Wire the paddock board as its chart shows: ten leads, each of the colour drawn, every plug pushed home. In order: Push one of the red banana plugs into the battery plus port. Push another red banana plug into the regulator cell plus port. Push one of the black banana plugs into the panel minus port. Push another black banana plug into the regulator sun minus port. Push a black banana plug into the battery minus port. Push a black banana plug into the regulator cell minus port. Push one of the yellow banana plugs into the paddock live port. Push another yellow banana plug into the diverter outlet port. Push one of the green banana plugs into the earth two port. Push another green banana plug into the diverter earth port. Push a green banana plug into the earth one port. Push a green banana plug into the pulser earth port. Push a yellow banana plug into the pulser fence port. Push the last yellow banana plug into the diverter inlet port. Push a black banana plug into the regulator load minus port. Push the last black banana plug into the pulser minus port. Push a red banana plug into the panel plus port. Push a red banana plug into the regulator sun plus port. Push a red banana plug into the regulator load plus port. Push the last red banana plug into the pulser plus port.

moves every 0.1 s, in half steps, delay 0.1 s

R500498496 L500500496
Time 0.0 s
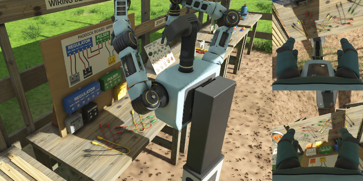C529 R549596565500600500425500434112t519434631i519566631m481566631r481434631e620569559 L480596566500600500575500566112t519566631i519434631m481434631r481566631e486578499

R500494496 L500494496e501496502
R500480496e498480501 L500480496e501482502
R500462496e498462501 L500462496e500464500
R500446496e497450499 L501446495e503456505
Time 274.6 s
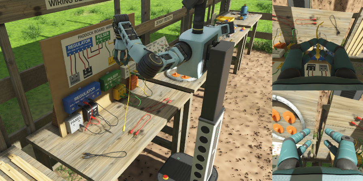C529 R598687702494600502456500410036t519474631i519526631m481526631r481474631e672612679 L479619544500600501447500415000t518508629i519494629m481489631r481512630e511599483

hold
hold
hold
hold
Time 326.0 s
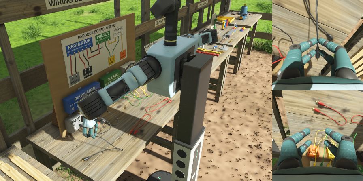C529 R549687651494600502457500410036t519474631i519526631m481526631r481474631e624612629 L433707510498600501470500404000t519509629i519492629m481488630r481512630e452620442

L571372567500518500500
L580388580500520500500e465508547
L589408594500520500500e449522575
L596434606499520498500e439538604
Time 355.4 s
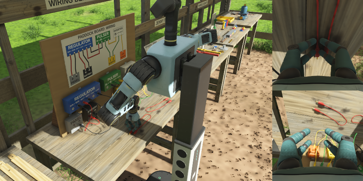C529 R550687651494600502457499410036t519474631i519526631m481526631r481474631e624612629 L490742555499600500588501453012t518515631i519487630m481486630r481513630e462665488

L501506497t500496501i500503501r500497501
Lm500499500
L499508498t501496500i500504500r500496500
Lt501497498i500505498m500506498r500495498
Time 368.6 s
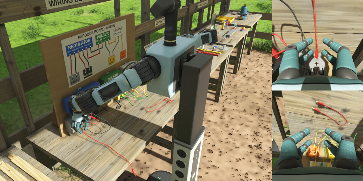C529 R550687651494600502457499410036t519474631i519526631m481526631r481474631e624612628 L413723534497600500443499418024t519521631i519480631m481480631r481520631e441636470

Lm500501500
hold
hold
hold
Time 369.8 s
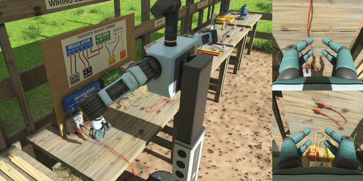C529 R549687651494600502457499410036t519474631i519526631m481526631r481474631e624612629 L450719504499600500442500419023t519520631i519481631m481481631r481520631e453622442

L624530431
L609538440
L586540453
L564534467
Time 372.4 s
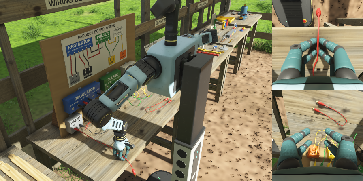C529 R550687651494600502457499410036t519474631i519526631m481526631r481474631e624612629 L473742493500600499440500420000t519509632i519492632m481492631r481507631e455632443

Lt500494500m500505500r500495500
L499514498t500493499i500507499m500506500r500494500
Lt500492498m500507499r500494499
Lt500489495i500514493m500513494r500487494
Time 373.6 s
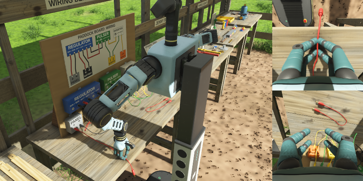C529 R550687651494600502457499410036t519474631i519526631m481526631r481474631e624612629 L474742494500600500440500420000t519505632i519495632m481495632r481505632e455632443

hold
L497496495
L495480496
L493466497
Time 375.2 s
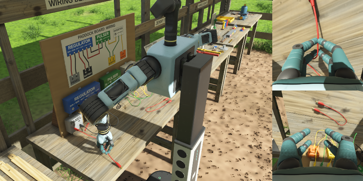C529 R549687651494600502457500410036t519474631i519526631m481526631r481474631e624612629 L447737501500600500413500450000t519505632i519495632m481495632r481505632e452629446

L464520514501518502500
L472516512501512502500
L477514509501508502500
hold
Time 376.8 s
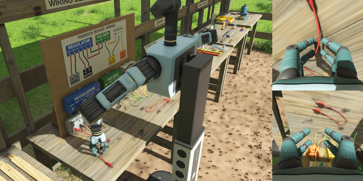C529 R549687651494600502457500410036t519474631i519526631m481526631r481474631e624612629 L440740503500600500409500459024t519521631i519480631m481481631r481518631e450631449

L503456501500486500500t500498500
L507446500500460500500i500501500
L513444502500432500500t500506500i500494500m500494500r500507500
L520452498500408500500
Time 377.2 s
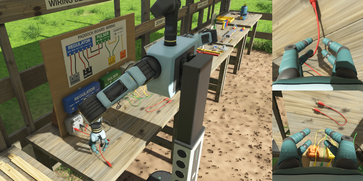C529 R549687651494600502457500410036t519474631i519526631m481526631r481474631e624612629 L441732504500600500419500442026t519521631i519479631m481479631r481521631e451627446

L523460491500396500500t500505500
L527472486500392500500r500502500
L527480484500390500500
L525486483500388500500
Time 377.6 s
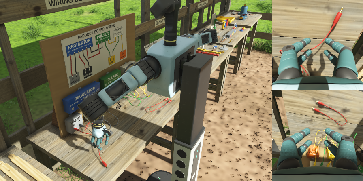C529 R549687651494600502457500410036t519474631i519526631m481526631r481474631e624612629 L445726502500600499468499405036t519526631i519474631m481474631r481526631e453624442

L522490482502388499500
L520490483502388499500
L518492483502388499500
L515492482500388500500
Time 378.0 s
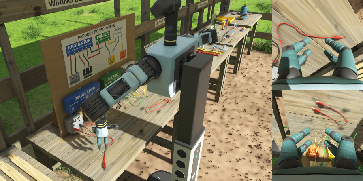C529 R549687651494600502457500410036t519474631i519526631m481526631r481474631e624612629 L449724500500600500526500403036t519526631i519474631m481474631r481526631e455622440

L510490482500390500500
L508490479500390500500
L506490475500388500500
L505490474500388500500
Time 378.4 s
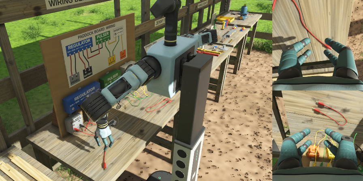C529 R549687651494600502457500410036t519474631i519526631m481526631r481474631e624612629 L450723497500600500580500440036t519526631i519474631m481474631r481526631e457619437

L505490469500388500500
L505490465500388500500
L507492461500390500500
L507502461500398500500
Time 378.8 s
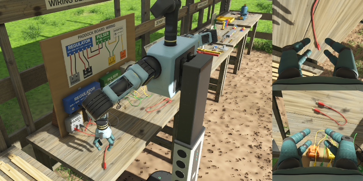C529 R549687651494600502457500410036t519474631i519526631m481526631r481474631e624612629 L451721491500600500600500503036t519526631i519474631m481474631r481526631e459614435

L505516465500410500500
L502532476500432500500
L499538487500456500500
L500530496500478500500
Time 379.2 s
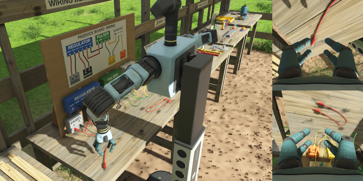C529 R549687651494600502457500410036t519474631i519526631m481526631r481474631e624612629 L451725486500600500585500553036t519526631i519474631m481474631r481526631e460614435

hold
hold
hold
hold
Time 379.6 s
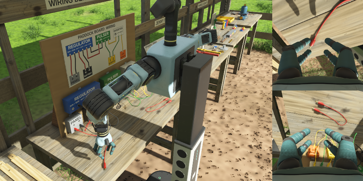C529 R549687651494600502457500410036t519474631i519526631m481526631r481474631e624612629 L452727486500600500583500556036t519526631i519474631m481474631r481526631e459615435

hold
L491508496500514500500t500495500i500506500m500506500r500494500
L484516496500530500500i500511500m500510500r500490500
L483530494501546502500t500495500i500505500m500505500r500495500
L489538497501556502500t500494500i500506500m500505500r500495500
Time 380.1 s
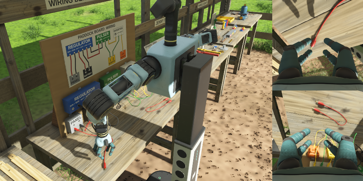C529 R549687651494600502457500410036t519474631i519526631m481526631r481474631e624612629 L450729485500600500588500547025t519522631i519480631m481480631r481520631e459617436

L496548498501556502500t500497500i500501500m500501500r500499500
L502552499500548500500t500495498i500509497m500509497r500491497
L504550500500530500500t500498500i500502500m500502500r500498500
L503544501t500493498i500510497m500510497r500491497
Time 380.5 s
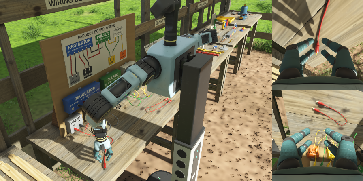C529 R549687651494600502457500410036t519474631i519526631m481526631r481474631e624612629 L449738485500600500599500516013t519516630i519486630m481486630r481514630e457623438

L502532499t500487495i500518492m500518492r500483492
L502520499t500501501i500497501m500498501r500502501
L502510499m500493503r500506503
L502512499t500501503i500496504m500494503r500507503
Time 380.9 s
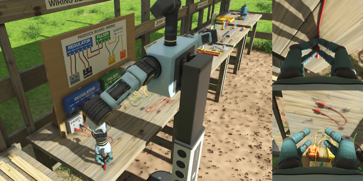C529 R550687651494600502457499410036t519474631i519526631m481526631r481474631e624612629 L449742485500600500599500514003t519511630i519492628m481488629r481511629e457626440

Lt500497499i500504499m500504499r500497499
L499508498t500495498i500510497m500509497r500491497
Lt500494497i500510496m500512496r500489496
L501508497t500495498i500508496m500512496r500490496
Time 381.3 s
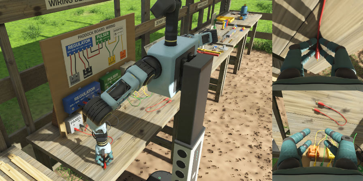C529 R550687651494600502457499410036t519474631i519526631m481526631r481474631e624612629 L449743485500600500599500514001t519510630i519493629m481487630r481513630e457627440

L501510497t500495498i500508496m500512496r500489496
Lt500494497i500510495m500513495r500487495
Lt500493498i500511495m500514495r500486495
Lt500492497i500512494m500516494r500485494
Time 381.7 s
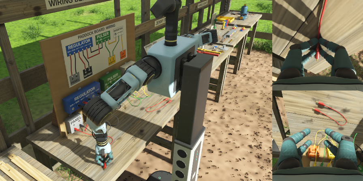C529 R550687651494600502457499410036t519474631i519526631m481526631r481474631e624612629 L449743485500600500599500514000t519509629i519493629m481487630r481512629e457627440

Li500513493m500517493r500484493
Lt500491496i500514493m500518493r500483493
Li500516492m500519492r500482492
L501504497t500490495i500517491m500520491r500481491
L502480499500504500500t500489495i500518490m500521490r500479490
L501450502500510500500t500488494i500519489m500522489r500478489
L495418519500532500500t500487494i500520489m500523489r500477489
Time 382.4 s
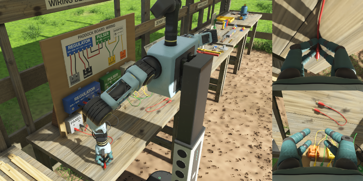C529 R549687651494600502457500410036t519474631i519526631m481526631r481474631e624612629 L449741485500600499599500513000t519509629i519493629m481488630r481512630e457625439

L490402538500554500500i500521488m500524488r500476488
L481406562500576500500t500486493i500522487m500525487r500475487
L472418577500590500500m500526486r500474486
L467430585500600500500
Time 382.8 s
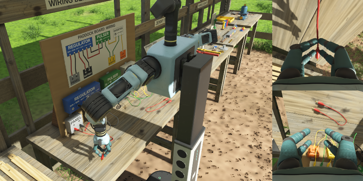C529 R550686651494600502457500410036t519474631i519526631m481526631r481474631e624612629 L447726492499600499598501481000t519508629i519494629m481489630r481512630e457619438

L467436585499606498500
L466440579500606500500
L467442573500608500500
L465442570500608500500
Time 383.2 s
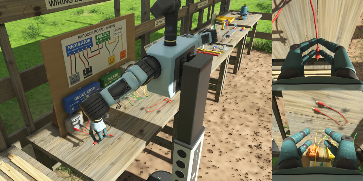C529 R549687651494600502457500410036t519474631i519526631m481526631r481474631e624612629 L440715507499600499569500427000t519508629i519494629m481489630r481512630e453623442

L462442569500608500500e470512539
L460440570500606500500
L456440571501606502500
L452438575501604502500
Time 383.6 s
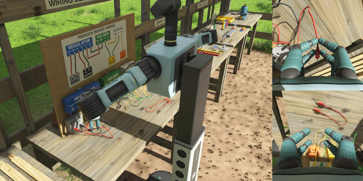C529 R549687651494600502457500410036t519474631i519526631m481526631r481474631e624612629 L433703521499600500504500400000t519508629i519494629m481489630r481512630e448625449

L444438578501600502500
L435450578501588502500
L427466574501574502500t500486493
L430482563501550502500
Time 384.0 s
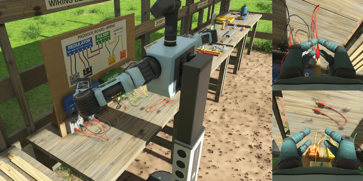C529 R549687651494600502457500410036t519474631i519526631m481526631r481474631e624612629 L423695532499600501456500410000t519508629i519494629m481489630r481512630e442628461

L440494548501528502500
L463500527
hold
hold
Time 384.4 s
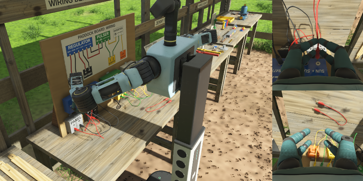C529 R549687651494600502457500410036t519474631i519526631m481526631r481474631e624612628 L413694540499600501441501419000t519508629i519494629m481489630r481512630e439629468

L501500497
hold
hold
hold
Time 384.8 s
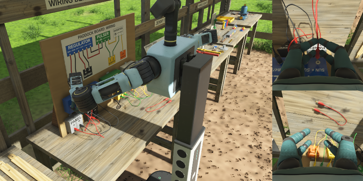C529 R549687651494600502457500410036t519474631i519526631m481526631r481474631e624612628 L413694540499600501441500419000t519508629i519494629m481489630r481512630e439629468

L497500499499496503500
L494500501
L492500502
L491500505500498500500
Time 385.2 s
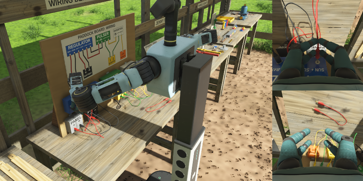C529 R549687651494600502457500410036t519474631i519526631m481526631r481474631e624612628 L412694541498600501442499418000t519508629i519494629m481489630r481512630e439629469

L491500505
L491500505
L493498504
L493498504
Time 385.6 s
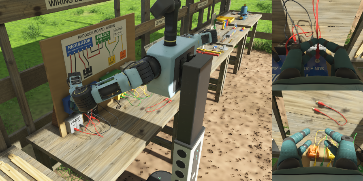C529 R549687651494600502457500410036t519474631i519526631m481526631r481474631e624612628 L410694542498600501443499418000t519508629i519494629m481489630r481512630e439630470

hold
hold
hold
L497500499t500482490i500527482m500530481r500469481
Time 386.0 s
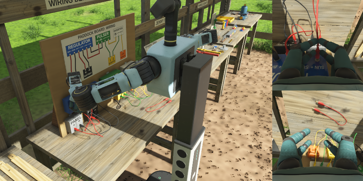C529 R550687651494600502457500410036t519474631i519526631m481526631r481474631e624612628 L410694542498600501443499418000t519508629i519494629m481489630r481512630e439630471

L495500503t500481489i500529480m500532479r500467479
L491500505t500480489m500533479
L490500506i500530479
L488500507
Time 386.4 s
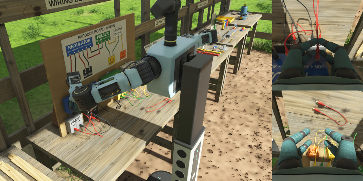C529 R550687651494600502457500410036t519474631i519526631m481526631r481474631e624612629 L409694543498600501443499418000t519508629i519494629m481489630r481512630e438630472

L488500507
L486500508
L485502509
L483502510
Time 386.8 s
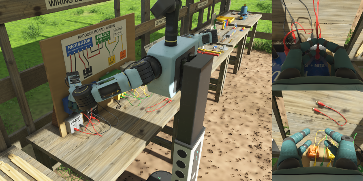C529 R550686651494600503457500410036t519474631i519526631m481526631r481474631e624612629 L407694544498600500443499418000t519508629i519494629m481489630r481512630e438630474

L483500510
L481502511
L481502511
L481502511
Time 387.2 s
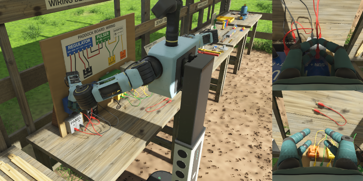C529 R551686651493600503457500410036t519474631i519526631m481526631r481474631e624612629 L407694544498600500443499418000t519508629i519494629m481489630r481512630e438631476

hold
hold
R496516498499514498500 L494500501t500481490i500529481m500531480r500468480
R500532493499530498500 L503500493t500490494i500518489m500521488r500478488
R503548486499554498500 L507498491t500503500i500499499m500503498r500496498
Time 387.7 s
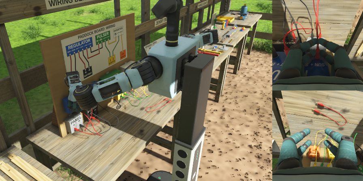C529 R551689650494600503451500413036t519474631i519526631m481526631r481474631e623612629 L407694544498600501443499418000t519508629i519494629m481489630r481512630e438630475

R508556481498572497500 L508494490t500511502i500488502m500492501r500507501
R512558477498588497500 L518478483t500512502i500485502m500491501r500508501
R513560476498598497500 L535462470m500492501r500508501e504476463
R510558478497602499500e477510521 L557454443502504499500t500503501i500494501m500496501r500504501
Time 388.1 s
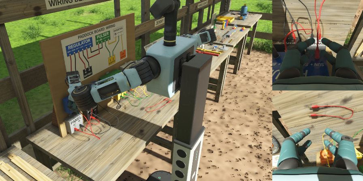C529 R552700647499600504412500452036t519474631i519526631m481526631r481474631e621612631 L411690541498600501443499418024t519520631i519480631m481480631r481519631e439629470

R508558481497604499500e478512522 L572458413502508499500t500506500i500493500m500494500r500507500
R505556485497606499500e473506528 L569474377503512501500i500494500m500494500r500506500
R503556486497606499500 L559488353501514502500
R503560489496606500500 L548498339502518503500
